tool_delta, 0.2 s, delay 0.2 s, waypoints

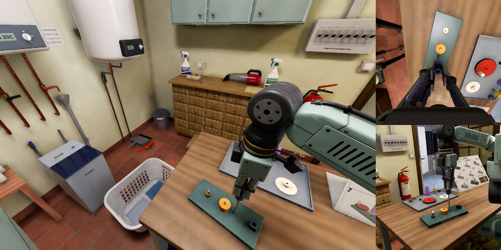R 146 354 219, -1 100 0, 39 1 92, 14. Base. Camera 1355, 0 57 82, 100 0 0

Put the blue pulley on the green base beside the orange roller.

R500500510499499501496 B500500500
